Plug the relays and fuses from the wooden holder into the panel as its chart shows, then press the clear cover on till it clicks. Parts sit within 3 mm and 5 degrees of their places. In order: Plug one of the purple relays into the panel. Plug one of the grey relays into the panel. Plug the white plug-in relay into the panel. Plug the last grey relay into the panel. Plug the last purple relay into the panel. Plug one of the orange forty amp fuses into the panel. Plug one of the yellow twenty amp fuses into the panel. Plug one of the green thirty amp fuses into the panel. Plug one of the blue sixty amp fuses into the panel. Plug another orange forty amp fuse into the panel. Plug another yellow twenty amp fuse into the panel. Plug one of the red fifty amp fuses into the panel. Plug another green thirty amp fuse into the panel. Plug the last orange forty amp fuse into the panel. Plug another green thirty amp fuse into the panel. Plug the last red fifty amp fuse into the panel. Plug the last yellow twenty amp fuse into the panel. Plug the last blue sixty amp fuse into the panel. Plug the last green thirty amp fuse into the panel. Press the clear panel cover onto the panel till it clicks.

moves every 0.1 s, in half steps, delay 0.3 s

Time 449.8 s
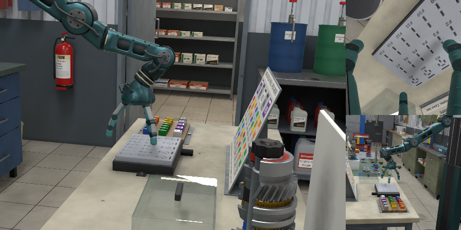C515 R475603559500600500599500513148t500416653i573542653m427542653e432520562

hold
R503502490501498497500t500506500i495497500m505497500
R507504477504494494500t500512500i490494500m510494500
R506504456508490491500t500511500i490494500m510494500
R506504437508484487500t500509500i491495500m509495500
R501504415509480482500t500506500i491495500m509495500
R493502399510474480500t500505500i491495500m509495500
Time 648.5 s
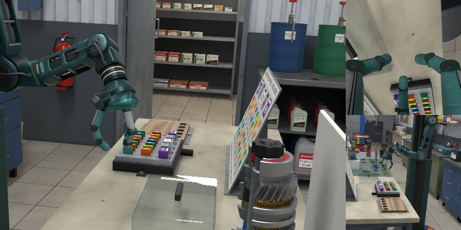C515 R470593500505600496440506580049t500467652i529516652m472516653e393556529

R588510453503478503500
R586510456503478501500
R577510459501480502500
R566514465501482502500
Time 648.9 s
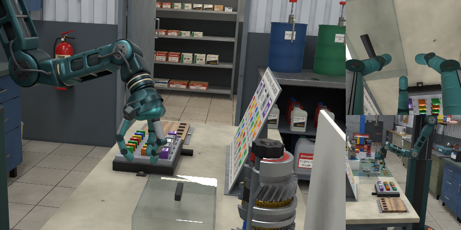C515 R487596491502600498430503572050t500467652i529517652m471517653e409551523

R550520474500488500500
R535528484499494498500
R518526492499496498500
R505518496
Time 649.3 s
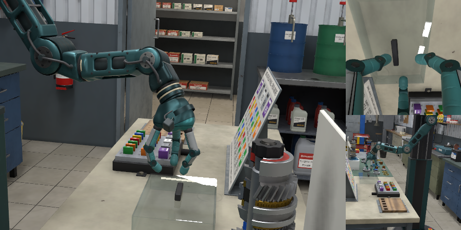C515 R503599482499600500421500561050t500467652i529517652m471517653e425542516

R500510500
R498506501
hold
hold
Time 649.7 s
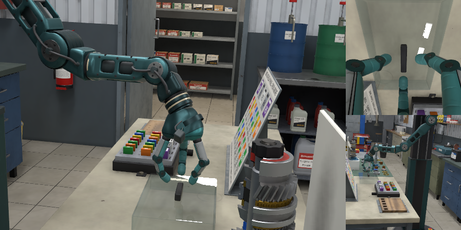C515 R506603481500600500419500559050t500467652i529517652m471517653e430537513

Rt500510500i492495500m490506500
Rm489506500
Rm489506500
Rm489506500
hold
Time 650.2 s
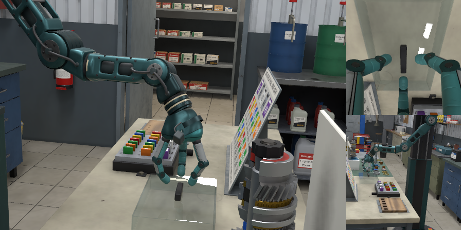C515 R506604481500600500420500559049t500469652i527516652m469518653e430538513

hold
hold
hold
hold
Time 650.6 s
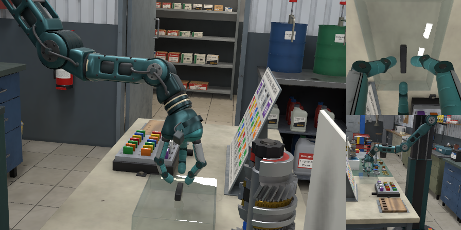C515 R506604481500600500420500559049t500476652i521512652m456526653e430538513

R500504500
R499510498
R499522498
R499530498
R500532500
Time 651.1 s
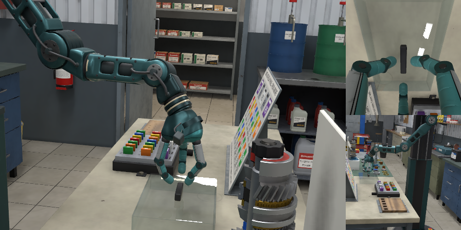C515 R506605481500600500420500559051t500477652i521512652m454527653e430538513

R500530500
R500522500
R500512500
hold
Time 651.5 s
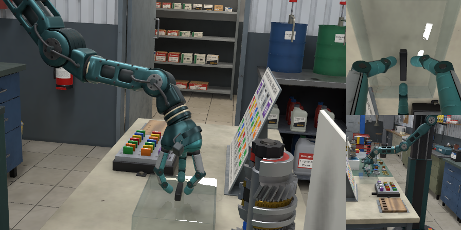C515 R506611480500600500420500559051t500477652i521512652m454527653e431536513

Rm499500499
R500504500m499501499
Rm498501499
hold
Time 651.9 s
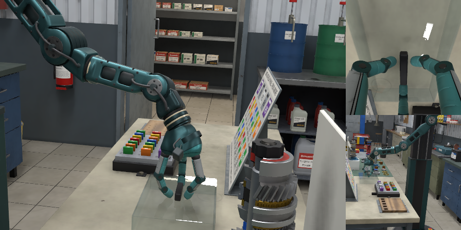C515 R506613480500600500419500559051t500477652i521512652m454527653e433535512

Rt500502500i498499500m503498500
Rt500504500i497498500m505497500
Rm505497501
Rt500505500i496498500m505497501
Rt500505500i496498500m504497500
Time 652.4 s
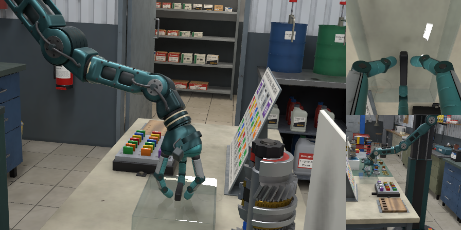C515 R506613480500600500420500559051t500477652i520512652m453527652e433535512

Rt500505500i496498500
Rt500505500i496498500m504498500
Rt500505500i496498500m500500501
Rt500503500i501500500
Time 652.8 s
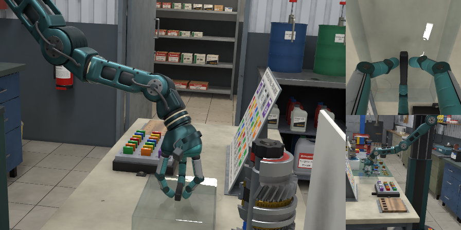C515 R506613480500600500420500559041t500482652i517510652m457525652e433535512

Rt500514493i483490490m520489496
Rt500526482i467481474m539478484
R498504501t500535473i458476459m550471472
Rt500533474i460477460m548473473
Ri460477461m547473474
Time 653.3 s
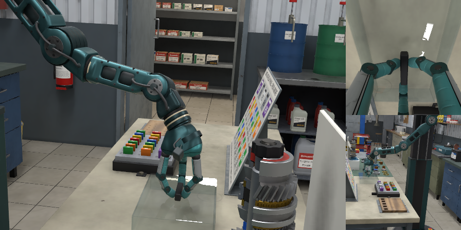C515 R506613480501600500420501559035t500487653i515509652m459524653e433535512

Rt500532475
R497494499t500530478i462478465m544475478
R497486499t500531477i462478464m544475477
R500472500t500532475i460477461m546474474
R498458501t500528481i464480469m541477481
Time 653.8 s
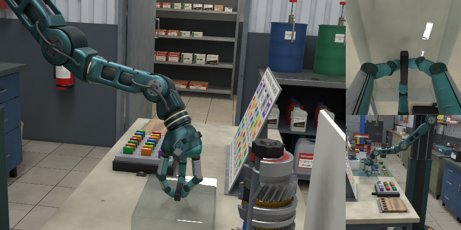C515 R506613481500600500420500559031t500488651i513508651m462522652e433535512

R488442502t500523485i469483476m534481486
R470436506t500526482i466481471m539478482
R445440512t500530479i463479466m543476478
R426452525t500533475i460477461m546474474
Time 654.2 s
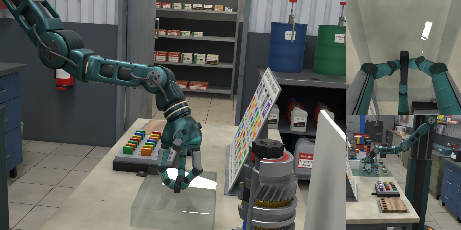C515 R506606480500600500420500559031t500488651i513508651m462522652e430537513

R430466554m546474474
R445478582501502502500t500532476m546474474
R466488600m546474474
R482494608
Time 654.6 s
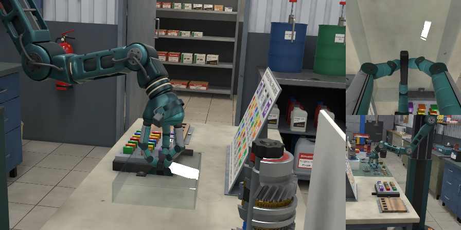C515 R493595484501600499420501559031t500488651i513508651m462522652e419546517

R491496611
R495498609
R498498611503502501500
R497498609
